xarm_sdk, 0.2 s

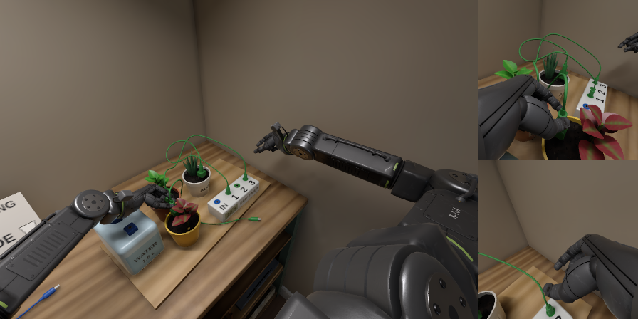R 484 -538 214, 67 36 -65, 47 -88 0, 14, tips 13 20 104, 13 58 105, 5 36 62, -8 34 56, -18 32 50. L 537 -229 150, -49 -58 -64, -76 65 0, 1, tips 13 -30 104, 14 -49 105, 5 -37 58, -8 -33 52, -18 -33 47. Base. Head -46 37. Camera 114 -66 622, 55 -57 -61, -72 -70 0
right.set_servo_cartesian([483.8, -538.4, 214.1, -179.8, -49.7, 27.9])
right.set_gripper_position(151)
right.move_thumb(12.8, 20.2, 104.4)
right.move_index(12.7, 58.0, 105.4)
right.move_middle(5.1, 36.2, 62.3)
right.move_ring(-8.2, 34.0, 55.7)
right.move_little(-17.8, 32.4, 50.0)
left.set_servo_cartesian([536.9, -229.5, 150.1, 179.9, -50.0, -130.1])
left.set_gripper_position(9)
left.move_thumb(12.7, -29.6, 103.7)
left.move_index(14.1, -49.4, 105.1)
left.move_middle(5.2, -36.7, 57.9)
left.move_ring(-8.0, -33.5, 52.5)
left.move_little(-17.8, -33.3, 47.2)
base.move(0.0, 0.0, 0.0)
head.move(-45.9, 37.4)

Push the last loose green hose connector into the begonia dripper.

right.set_servo_cartesian([483.9, -538.6, 214.0, -179.8, -49.7, 27.9])
right.set_gripper_position(149)
right.move_thumb(13.0, 20.1, 104.4)
right.move_index(12.7, 57.7, 105.3)
right.move_middle(5.0, 36.3, 62.5)
right.move_little(-17.5, 32.5, 50.1)
left.set_servo_cartesian([537.2, -229.4, 150.5, 179.9, -50.0, -130.1])
left.set_gripper_position(0)
left.move_thumb(13.7, -39.7, 100.6)
left.move_index(15.1, -38.0, 101.1)
left.move_middle(5.2, -36.6, 56.2)
left.move_ring(-8.0, -33.5, 50.5)
left.move_little(-16.8, -33.2, 45.5)
